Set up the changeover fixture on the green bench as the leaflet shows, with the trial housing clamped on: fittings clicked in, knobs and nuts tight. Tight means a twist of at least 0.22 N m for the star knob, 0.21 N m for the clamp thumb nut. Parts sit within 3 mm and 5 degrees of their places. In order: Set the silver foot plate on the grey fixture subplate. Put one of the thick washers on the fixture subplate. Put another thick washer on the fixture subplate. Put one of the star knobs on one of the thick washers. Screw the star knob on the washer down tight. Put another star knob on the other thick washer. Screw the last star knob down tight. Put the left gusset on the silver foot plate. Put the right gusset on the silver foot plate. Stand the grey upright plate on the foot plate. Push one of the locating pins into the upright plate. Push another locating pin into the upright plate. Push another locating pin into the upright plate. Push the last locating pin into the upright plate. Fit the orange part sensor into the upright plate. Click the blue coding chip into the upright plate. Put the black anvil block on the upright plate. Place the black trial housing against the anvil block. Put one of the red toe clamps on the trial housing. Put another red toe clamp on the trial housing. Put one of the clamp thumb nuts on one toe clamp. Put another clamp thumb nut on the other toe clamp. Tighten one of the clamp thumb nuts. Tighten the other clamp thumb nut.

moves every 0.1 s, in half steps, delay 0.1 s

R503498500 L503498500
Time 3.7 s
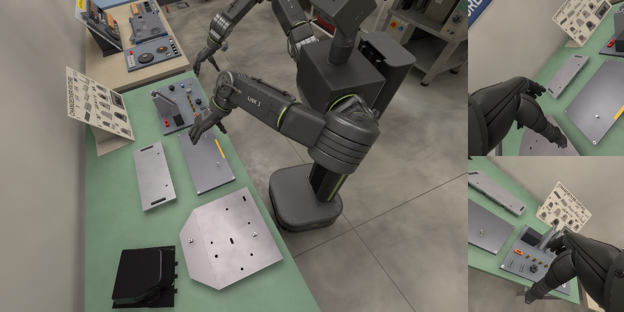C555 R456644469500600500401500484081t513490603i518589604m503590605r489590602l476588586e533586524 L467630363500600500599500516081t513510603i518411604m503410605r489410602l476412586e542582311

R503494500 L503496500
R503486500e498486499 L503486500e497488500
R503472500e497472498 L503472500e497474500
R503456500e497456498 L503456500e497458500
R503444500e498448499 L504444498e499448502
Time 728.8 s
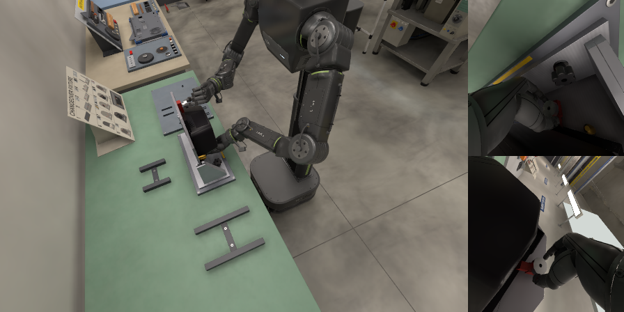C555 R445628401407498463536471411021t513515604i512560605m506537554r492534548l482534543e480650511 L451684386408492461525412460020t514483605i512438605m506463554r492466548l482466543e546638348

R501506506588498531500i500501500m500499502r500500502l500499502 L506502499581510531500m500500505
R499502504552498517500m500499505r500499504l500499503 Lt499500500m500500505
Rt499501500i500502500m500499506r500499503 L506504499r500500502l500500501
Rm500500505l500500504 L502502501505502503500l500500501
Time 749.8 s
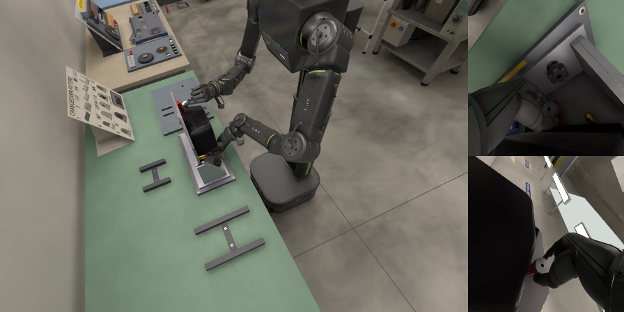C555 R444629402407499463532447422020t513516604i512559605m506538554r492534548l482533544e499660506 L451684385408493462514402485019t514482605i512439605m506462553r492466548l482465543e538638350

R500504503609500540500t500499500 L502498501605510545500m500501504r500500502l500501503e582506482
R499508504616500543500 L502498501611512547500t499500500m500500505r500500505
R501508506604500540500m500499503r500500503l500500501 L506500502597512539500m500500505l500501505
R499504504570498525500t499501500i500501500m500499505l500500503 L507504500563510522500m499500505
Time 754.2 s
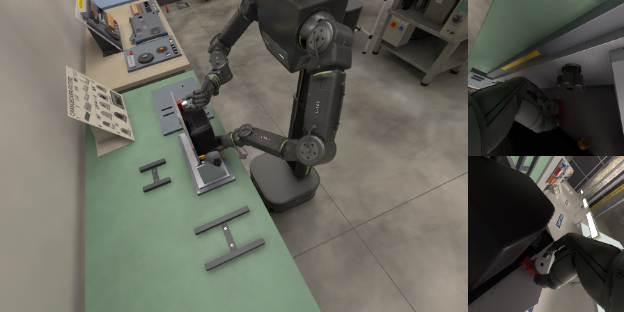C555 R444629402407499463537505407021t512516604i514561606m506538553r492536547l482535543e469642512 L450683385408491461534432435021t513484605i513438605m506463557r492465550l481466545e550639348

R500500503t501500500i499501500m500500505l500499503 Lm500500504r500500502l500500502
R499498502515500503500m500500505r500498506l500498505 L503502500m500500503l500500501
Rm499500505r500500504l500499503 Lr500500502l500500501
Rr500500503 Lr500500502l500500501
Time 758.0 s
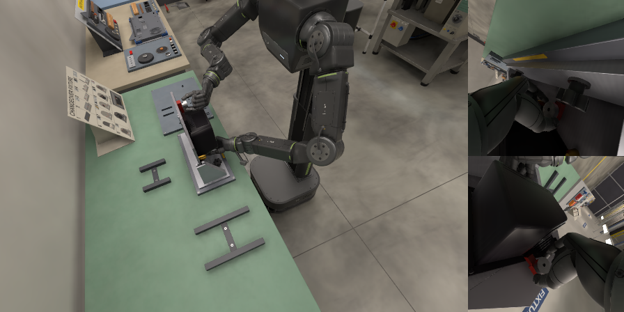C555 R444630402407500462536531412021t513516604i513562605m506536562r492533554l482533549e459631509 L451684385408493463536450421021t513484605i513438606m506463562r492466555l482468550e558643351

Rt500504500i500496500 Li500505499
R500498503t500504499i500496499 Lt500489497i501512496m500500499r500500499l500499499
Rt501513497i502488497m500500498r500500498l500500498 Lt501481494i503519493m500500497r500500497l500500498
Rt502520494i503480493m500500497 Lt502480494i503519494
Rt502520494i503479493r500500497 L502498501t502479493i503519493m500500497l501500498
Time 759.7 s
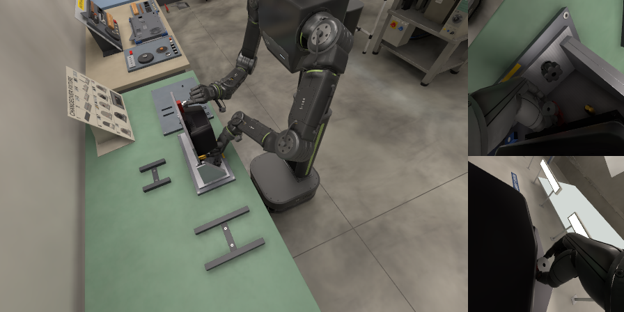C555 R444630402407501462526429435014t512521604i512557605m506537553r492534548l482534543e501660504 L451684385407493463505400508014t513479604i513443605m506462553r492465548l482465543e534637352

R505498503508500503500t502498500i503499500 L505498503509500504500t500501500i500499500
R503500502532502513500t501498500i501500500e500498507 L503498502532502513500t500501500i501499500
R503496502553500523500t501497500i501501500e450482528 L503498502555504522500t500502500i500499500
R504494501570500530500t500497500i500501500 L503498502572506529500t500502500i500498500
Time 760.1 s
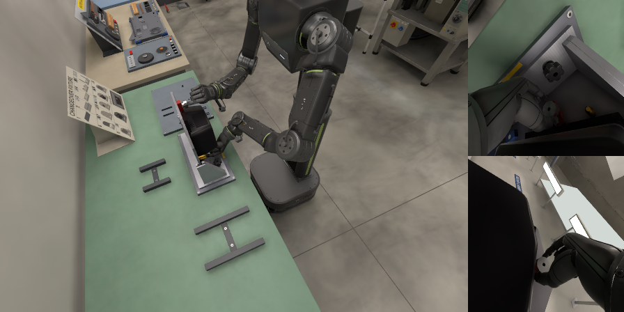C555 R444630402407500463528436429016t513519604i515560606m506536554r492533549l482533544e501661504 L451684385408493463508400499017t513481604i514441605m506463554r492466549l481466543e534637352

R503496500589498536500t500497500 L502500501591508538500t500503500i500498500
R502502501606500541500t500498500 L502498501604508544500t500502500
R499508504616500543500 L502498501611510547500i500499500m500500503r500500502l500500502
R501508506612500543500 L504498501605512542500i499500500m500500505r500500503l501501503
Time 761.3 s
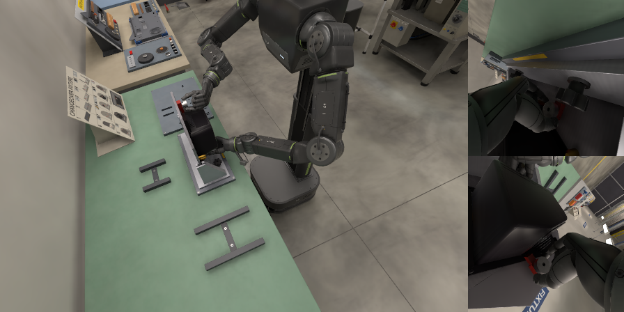C555 R444630402407500462536531412019t513517604i513560606m505537562r492534554l482533549e459631509 L451684385408493462536450421019t513483604i513438605m505464562r492466555l482467550e558643351

Rt500502500i500496499 Lt500499500i499500500
Rt500509498i501489497m500500499r500500499l501500499 Lt500494499i500505499m500500499l500500499
Rt501517495i502481494m500500497r500500497l501500498 Lt501485496i501514496m500500497r500500498l500500498
Rt502522493i503478492 Lt502481495i503518495l501500498
Rm500500497l501500498 Lt502482495m500500497r500500497l501500498
R502498504494500498500t502522493i504478492m500500497r499500498l500500498 L500498503494500498500t503480494i503518494m500500497l501500498
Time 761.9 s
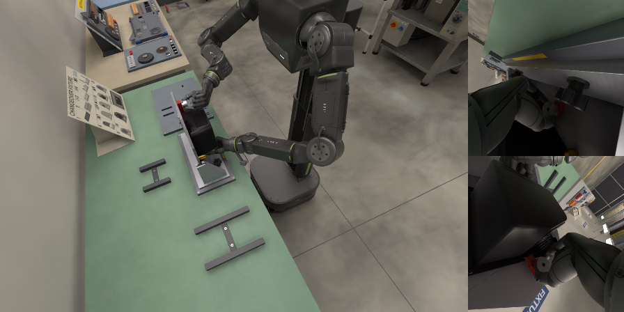C555 R444630402407500462536530412013t513521604i512557605m505537560r492534553l483533548e459631509 L451684385408493462536450421014t512479604i513443605m505464560r492466554l482467549e558643351

R502498504465500487500r499500498 L500496503465496487500t503479494i502518494r500500498
R502498501431500473500t502520494i504479493m500500497r500500498l500500498e570574525 L500498503433494474500i502519494m500500497r500500498l500500498
R502498501402500462500t502518495i502481494r500500498 L502500501403492461500t501478493i502520493r500500498l500500498
R503496502388500457500t502516496i501484495m500500498r500501498l501501498 L502502501389492453500m500500498r500500498
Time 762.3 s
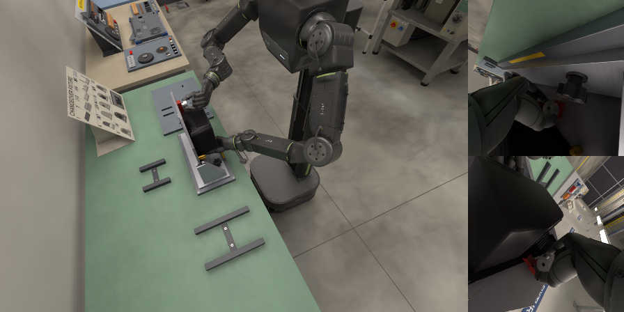C555 R444630401407500463537513408013t512521604i514556605m505537556r492534551l482533546e463636511 L450684385408491462535437431013t515479604i514443605m505464557r492466551l483467547e554641349

R505500503396500460500t502514496i500486496m500500498r500501498e698632469 L504502501396492453500m500500498r500500498l500500498e407482510
R505502506413500467500t500512497i500491497m500501498l500501498 L504500501413492460500
R504506505431500473500t499511498i500494499r500501498e666570439 L504498501427494468500
R502508504441500476500t499516496i500491497e585532460 L502498501435494474500t499479493i503519494m500499499r500499499l500499499
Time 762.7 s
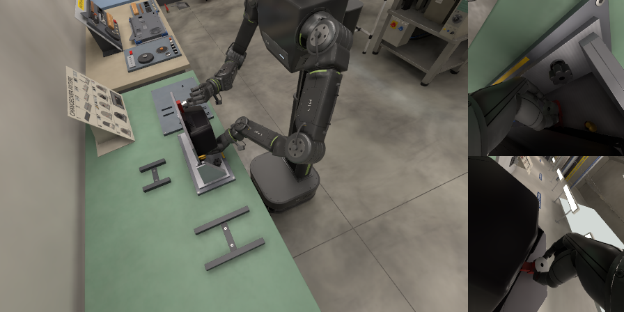C555 R444629402407500462533451419015t514518605i514555605m505537554r492535548l483534544e492657508 L451684385408492463517404480013t515479605i512443605m505464554r492466549l482467544e540637348

R503506502460500484500t501522494i502484495l500501500e522508483 L502498501454496482500
R502500501477500491500t503518495r499501500l500501500 L500498503475496490500t499481494i503518494
R500498503490500497500t505515496i503483495 Lt500483495i503517495r499499499l500499499
Rt505512497i502486496 Lt499484495i503515495
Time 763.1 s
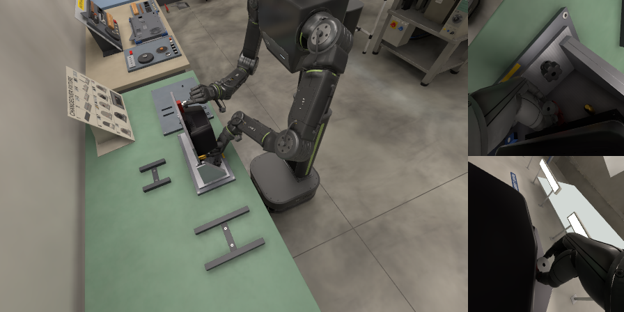C555 R444630402407500462526429435014t510521604i513557606m505538553r492536547l482535543e502661503 L451684385407492463505400509013t513479604i512443605m505463553r492465548l482466543e533637352

Rt505511497i501487496 Li503515496
Ri500488497 Lr500499499
Rt503513497i501486496 Lt500481494i503519494
Rt503517495i502482494 Lt500479493i502521493
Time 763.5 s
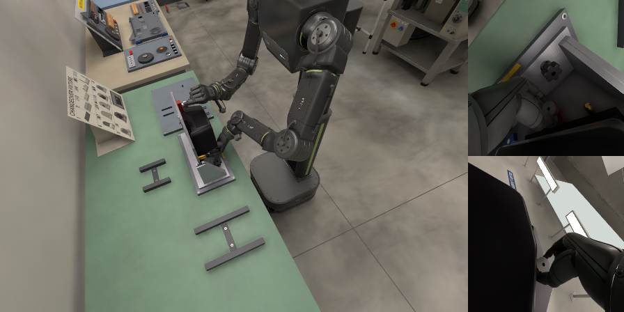C555 R444630402407500462526428436014t513520604i513557605m505538553r491536547l482535543e502661504 L451684385408493462504401509014t513479604i513442605m505463553r491465547l482465543e533638352

R503500502t501509498i501491498 L503500502t500489497i501511497
Rt500499500i501500500 Lt501500500i500499500
R505500503512500504500i500501500 L505500503511502505500t500501500
R503498502532500513500t500498500i500501500e504500505 L505498503532502513500t500501500i500498500
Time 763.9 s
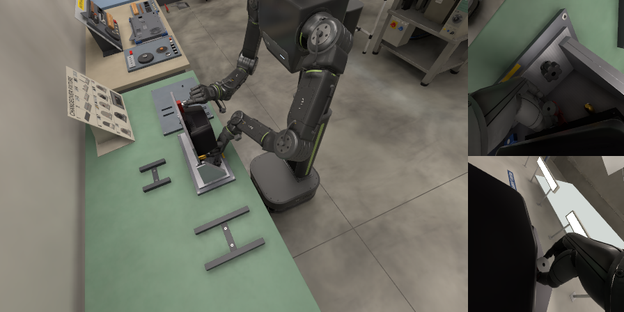C555 R444630402407500462526428436016t512520604i512558606m505538553r491536547l482535543e502661504 L451684385408493462504401509016t513480605i513441605m505463553r492464547l482465542e533638353

R504496501551500521500t500498500i500501500e445480529 L503498502551504521500t500501500i500498500
R504494501564500528500t500497500i500502500 L503498502566506527500t500502500i500497500
R503496500583500535500 L502500501583508535500
R500502503601500540500t500499500 L502500501600510542500t500502500i500499500m500500501r500501501l500500501
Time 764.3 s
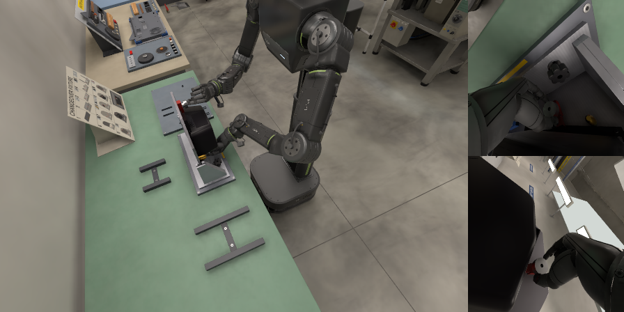C555 R444629402407499463533452419021t512516604i512561606m505538553r491536547l482535543e495658507 L451684385408492462516403480019t513482605i513438605m505463553r492464547l482465542e538637349

R499506504614500544500 L502498501610510546500m500501505r500501504l500501503
R501508506615500542500 L504498501608512545500m500501506r500501503l500502505
R501506506588500531500t500501500i500501500m500499503r500499502l500499502 L507502500581510531500m500501506r500501505l500501503
R500502503552498517500m500500505r500499503l501498503 L508506499m500500505r500500503
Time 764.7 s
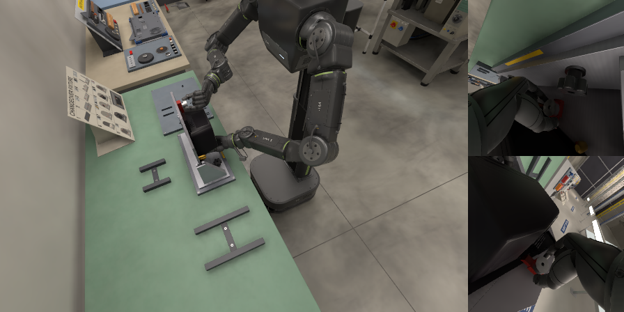C555 R444629402407499463536515408022t512515604i512562606m505537553r491536547l482535543e466639511 L450683386408491461536439429020t513484605i513438605m505464558r492465550l482467546e552640348

Rm500500505 Lr500500503l501500501
Rm500500505r501498503l501498503
Rm500500502r501498503 Lr500500502l500500501
Rt500501500i501496500m500500504r500499505l500500504 Lt500498500r500501502l500500503
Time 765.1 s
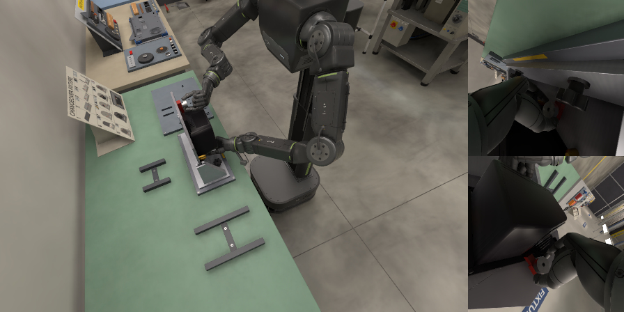C555 R444630402407500462536530412021t513516604i512563606m505537559r492534551l482532547e459631509 L451684385408493462536450421020t513484605i513438605m505464562r492465553l482467547e558643351

Rt500505500i500494500m500500503 L502498501t500495500i500504500
Rl500501502 Lt500495500
Rt500504500 Lt500499500i500504500
Rt500505499i501492498r500500499l500500499 Lt500497499
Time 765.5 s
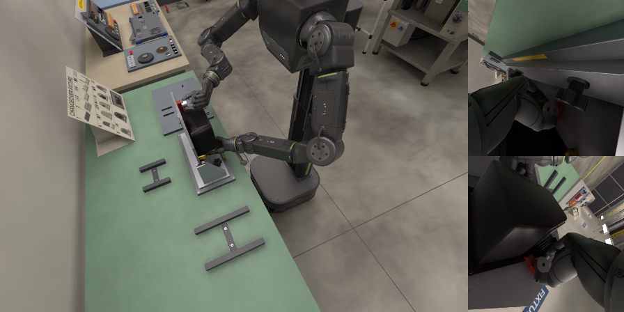C555 R444630402407500462536530412015t513519604i512558606m505537562r491533555l482533550e459631509 L451684385408493462536450421016t513481605i513441605m505464562r492466555l482467550e558643351

Rt501514496i503484495m500500497r500500498l500500498 Lt501488497i501510498m500500498r500500498l500500498
Rt502522493i504477491r500500497l501500498 Lt502479494i502517495m500500497l501500498
Ri503478492l501500498 Lt502477493i503520493r500500497
R502498504498500499500m500500497r500500498l501500498 L500498503497500500500t502477493i502520493m500500497l501500498
R502498504471500489500r500500498e521524512 L499496504473498490500i502520493r500500498e468480482
R503498502437500475500m500500497r500500498l500500498 L500496503440494477500m500500497r500500498l500500498
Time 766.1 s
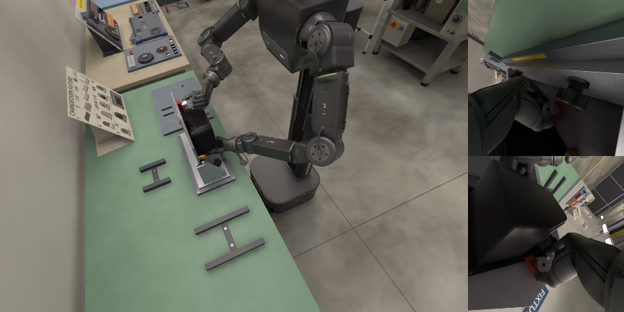C555 R444630402407500462536530412013t513521604i512556605m505537559r492533553l483533548e459631509 L451684385408493462536450422013t512479604i514443605m505464559r492467553l482467548e558643351

R503496502406500463500 L500498503408492464500r500500498l500500498
R503496502391500457500t501519494i503481494m500500497r500500498l500500498 L502500501390492454500
R505498503394500459500t501517495i503484495r500500498 L502500501392492452500t498478493m500500498r500500498l500500498
R504500505410500468500t499515496i502487496m500500498r500501498l500501498e709616447 L504500501407494458500
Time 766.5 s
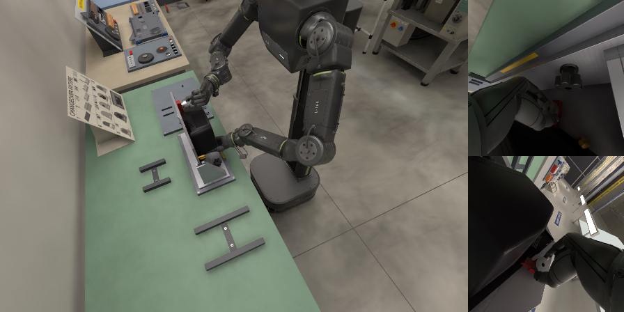C555 R443629401407501462537482409014t514519604i513555605m505537556r492533550l482533546e473645512 L450684385408491462529418451013t516479604i513443605m505464556r492467550l482467546e547638347

R503506507426502472500i502489497m500501498e676578439 L503500502422494464500
R502508504437502475500t499518495i502488496r500501499e596536458 L502498501432494471500t498479493i503519494m500499498r500499499l500499499
R502506504455500480500t500520494i502486495r500501499l500501499 L500498503452494481500
Rt502516496i502486496 L500498503474496489500t499484495i502515496
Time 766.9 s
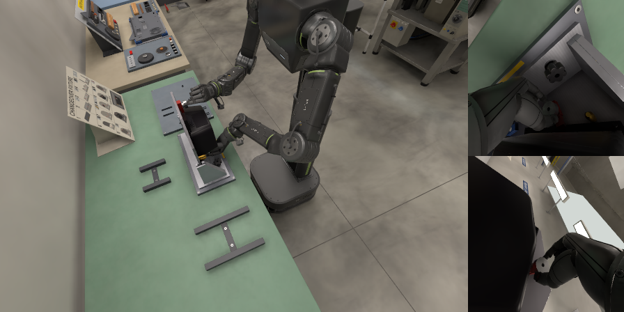C555 R444630402407501463529437428015t512520604i513556605m505538553r492534548l482534544e501660504 L451684385407492463509400497013t514479604i512443605m505463554r492467549l482467544e536637351

Rt503505500i500494499 L502500504t500494499i501506499m500500501
R505498503499500502500t502498501i500499500r500499501l500499501 Lt501500500i501500500m500501501r500501501l500501500
R505500503520502509500t502497500i500500499e510504500 L502500504519502508500t500501500i500499500m500501501
R503496502542502517500t502497500i500500499e473492518 L502498504543504518500t500501500i500498500
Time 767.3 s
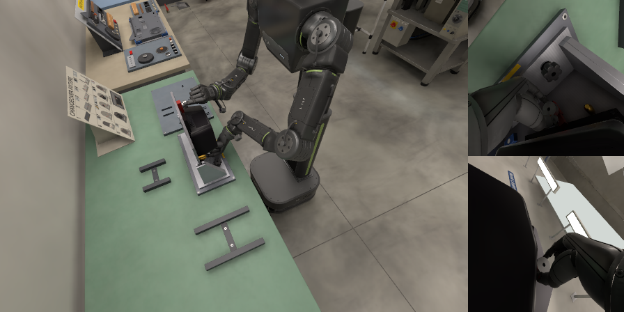C555 R444630402408500462526428436016t511520604i513558606m505538553r492534548l482534543e501660504 L451684385408493463504400509015t514480605i512442605m505463554r492466548l482466544e534638353

R503494502559500524500t501497500i500501500e412468541 L503498502562504527500t500502500i500498500
R504494501577498533500t500497500i500501500 L503498502580506532500t500502500i500497500
R502500501597498539500t500499500 L502498501595508538500
R500506503612500543500 L500498503606510544500t500502500i500499500m500500504r500500502l501500503e583506483
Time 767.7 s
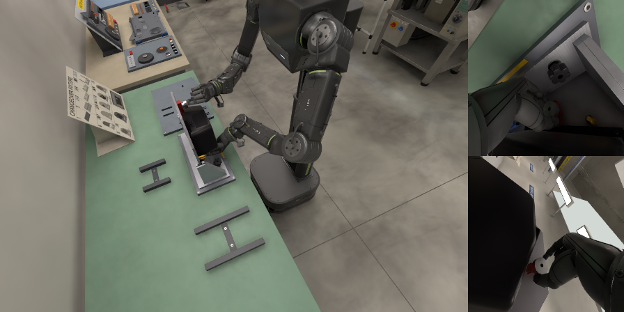C555 R444629402407499463533452419021t512516604i513560605m505538553r492534549l482533544e490656509 L451684385408492462517404479019t514483605i512439605m505464554r492467549l482467544e540637349

R499508504616500543500 L502496501611512547500t499501500m500500505l501501503
R501506506601500537500i500501500m500499503r500500502l501500501 L506500499594512537500m500500505r500500504l500500505
R499502504566498525500i500502500m500500505r500500503l501500503 L508504499560510523500m500500504l500500503
Rm500500505r500499503 Lm500500503r500499503
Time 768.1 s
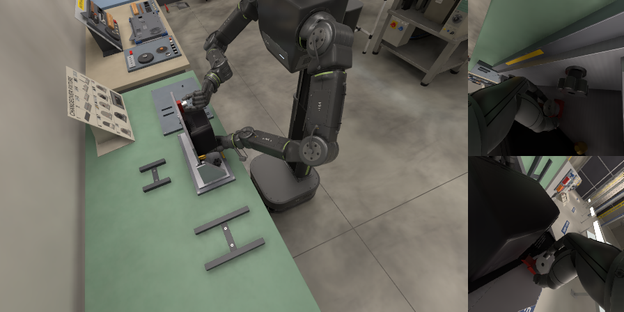C555 R444630402407499463536516408021t512516604i513561605m505537553r492534549l482533544e463635511 L450683385408492461536440429020t513484605i512438605m505464559r492467552l482467547e554641349

Rm500500505r500500502 Lr500499502l500500502
Rm500500504r500500502l500500501 Lm500500502
Rm500499504r500500502l500500501
Rt500505500i500496500r500501503l500499503 Lt500494500i500504500
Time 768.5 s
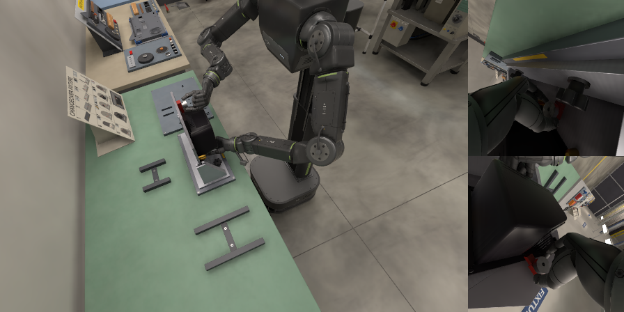C555 R444630402407499462536530412021t512516604i513562605m505537560r492533552l482533547e459631509 L451684385408492463536450421021t513484605i513438605m505464562r492466555l482467550e558643351

hold
Ri500496500 Li500505500
Rt500503500i500497500 Lt500495499m500499499
Rt501511497i501489497m500500498r500500498l500501499 Lt501487496i502511497m500500498r500500498l500500498
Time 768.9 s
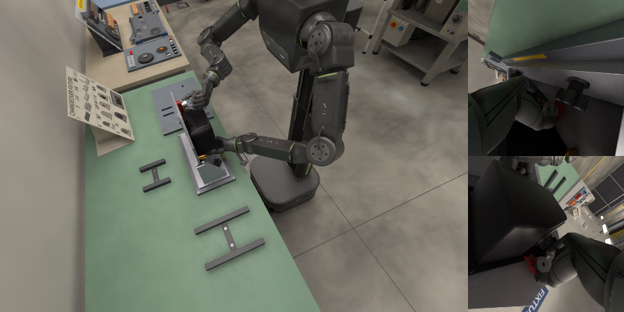C555 R444630402407500462536530412015t512520604i513559605m505536562r492534555l482532550e459630509 L451684385408492463536450421015t513480605i513441605m505464562r492466555l482467550e558643351

Rt502519494i503481494m500500497l501500498 Lt502479493i503518494m500500497l501500498
R502500501485500494500t502521493i503479493r500500497l501500498 L499498502485498494500t502478493i503519493m500500497r500500497
R502498501451500480500t502521493m500500497l501500498 L500496503452494481500t502477493i502520493m500500497l501499498
R502498501418500467500m500500497r500500498l500500498e589594524 L500498503420492468500m500500497r499500498
R503496502395500458500r500500498l500500498 L502500501395492458500r499500498l500500498
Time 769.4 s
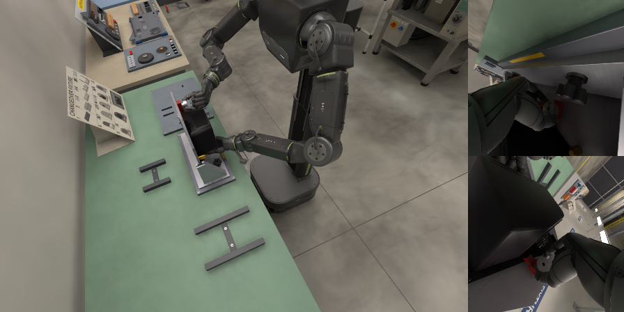C555 R444630402407500462537514408013t512521604i514557605m505536558r492534552l483533547e461633510 L450684385408491462535438430013t515479604i512443605m505464558r492466552l483467547e556641349

R505498503390500458500t503522493m500500497r500500498l500500498e682640485 L502502501389492453500m500500497r500500498l500500498
R505500503401500464500 L503500502399492455500
R505504503417500468500m500500497r499500498l500500498e694594437 L504500501413492460500t498478493m500500498r500499498l500500498e423496526
R503508502429502472500t500522493i501484494r499500498l500501498e621550451 L504498501426494467500
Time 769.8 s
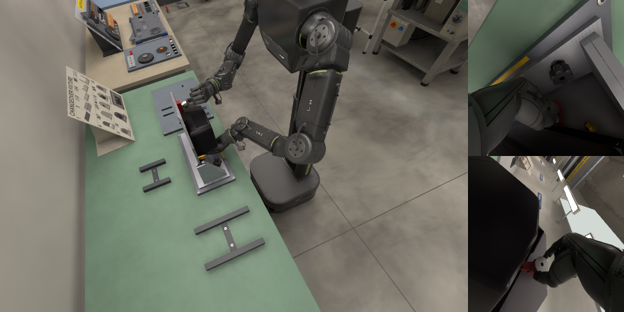C555 R443629402407500462533452419014t515520604i514555605m506536555r492534550l482533545e486654510 L450684385408492463517404479013t515479605i512443605m505464555r492466550l482466545e542637348

R503506502449500479500t499521494i501485495m500501498 L502498501446494476500t498480493i503518494m500499498r500499498l500499498
R503502502t501517495i501487496m500501499 L500498503468496487500t499483495i503515496m500499499
Rt502506499i501493499 Lt500493499i501507499r500500499l501500500
R505498503t503499500i501499500m500499501r500500501l500499501 L503498502497498500500t501500500i500499500m500501501r500500501l500501501
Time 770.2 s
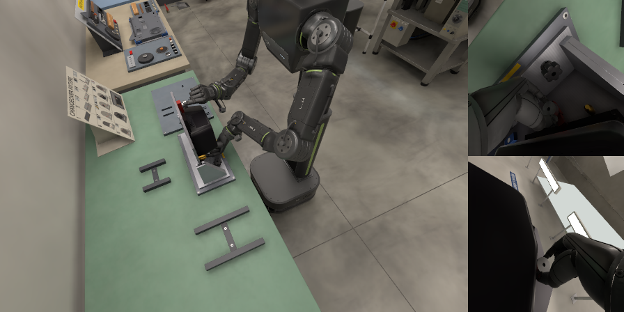C555 R444630402408501462526429435014t511521604i513557605m505537553r491534548l482534544e500660504 L451684385407493463504400509014t513479605i513443605m505463553r492465548l482466543e533637352

R505500503517502507500t502498500i501500500e507502500 L503498502519500508500t501501500
R503498502540502516500t502497500i501500500e489496512 L503498502542502517500t501501500i500499500
R504496501557500526500t501497500i500500499 L503498502559506524500t500502500i500498500
R504492501574498533500t501496500i501501499 L503498502576508532500t500503500i500497500
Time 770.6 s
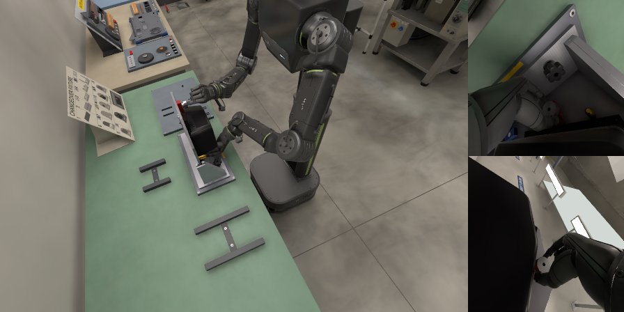C555 R444630402407501463529438427017t513518604i513560605m506536554r491534549l482533545e501660505 L451684385408492462510401496017t514481605i512440605m506464554r492465549l482467544e534637351

R503496500593498539500 L502500501594508540500
R500504503610500542500i500501500 L500498503606510544500i500499500m500500503r500500502l500500501
R499510504616500543500 L502498501612512546500t499501500m500500505l501501502
R500508507605500538500m500500502r500500501l500500501 L504500501597512539500m500500505r500502503l501500504
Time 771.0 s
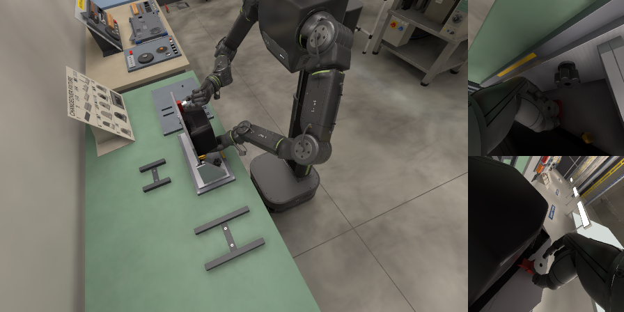C555 R444629401407499463537489408021t514515604i514560605m506536554r491534549l482533545e475647512 L450684386408492461530421446020t514484605i512438605m505464556r492465550l482467545e546637347

R499504504570498525500t499501500i499501500m500500505r500500502 L508504499563510525500m500500505r500502503
Ri499502501m500500505 L507504500529506511500
Rm500500505r500500502l501500501 Lr500500502l500500502
R498498503503500500500m500501504l501500501 Lm500499501
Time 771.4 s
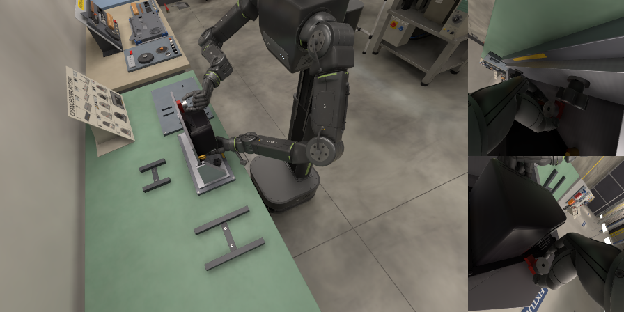C555 R444630402407499462536530412021t513516604i513562605m506536559r491534551l482533546e459632509 L451684385408492462536450421021t513484605i512438605m506464561r492467553l482467548e557643351

Rr500500502 Lr500500501
R502498501t500504501i500495500r500500504l500500504 L502500501t499494499i500504500r500499502
Rr500500503
Rt500504500i500495500 Li500504501
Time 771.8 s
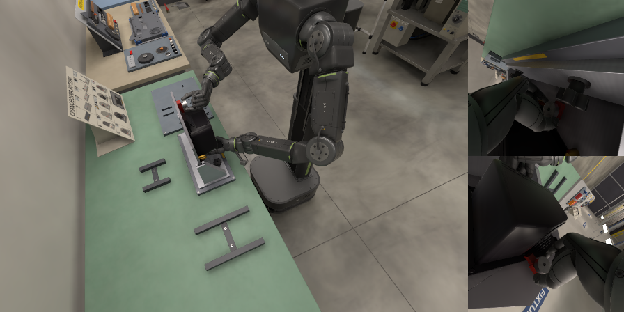C555 R443630402407500462536530412019t513517605i513560606m506537562r492534554l482533548e459631509 L450684385408492462536450421018t513482605i512440605m506463562r492466555l482467550e558643351

Ri500497499 Li500502500
Rt500509497i501490497m500500499r500500499l500500499 Lt501489497i502510497m500500498r500500498l500500499
Rt501518495i502482494m500500497r500500497l501500498 Lt502481495i503518494m500500497l500500498
Rt501522493i503479492 Lt502478493i503519493r500500497
Rt502521494m500500497l501500498 Lt502477493i502519493m500500497l501500498
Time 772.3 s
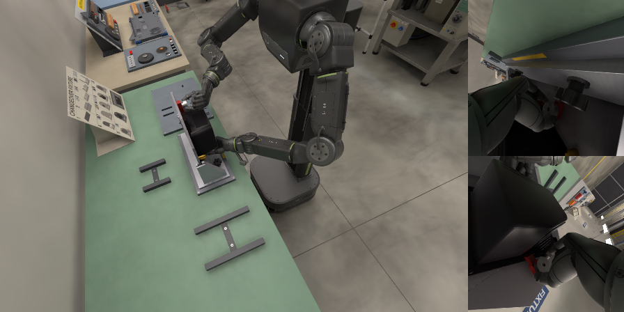C555 R443630402407500462536530412014t513520604i512557605m506537560r492534554l482533549e459631509 L450684385408492462536450421014t512480604i513443605m506463560r492466554l482467548e558643351

R502498504486500495500i504479493m500500497r500500498l501500498 L502498501488498496500r499500498l501500498
R502498504454500482500r500500498 L500496503456496483500t503478493i503519494m500500497r499500498
R503498502422500469500t502522493m500500497r500500498l500500498e583586525 L500496503422494469500r500500498l500500498
R503496502397500459500 L502498501398492457500
